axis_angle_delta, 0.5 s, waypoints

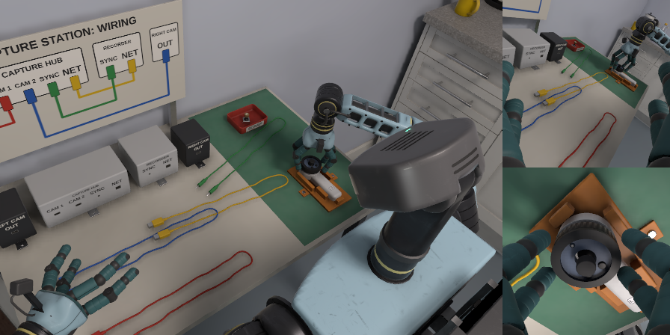R 453 -303 54, 0 0 -100, -66 -75 0, 56, tips 18 -36 131, 19 36 131, -19 36 131, -19 -36 131. L 372 333 246, 51 -86 -7, -78 -49 39, 112, tips 19 66 131, 19 -66 131, -19 -66 131, -19 66 131. Base. Camera -46 394 897, 50 -47 -73, -61 -79 8

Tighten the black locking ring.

right position: 0.0 0.0 0.0; rotation: 0.00 0.00 1.00 61.0; gripper: 5.6; index: 0.0 0.1 0.0; middle: 0.0 0.0 0.0; ring: 0.0 0.0 0.0
left position: 0.0 0.0 0.0
base: 0.0 0.0 0.0
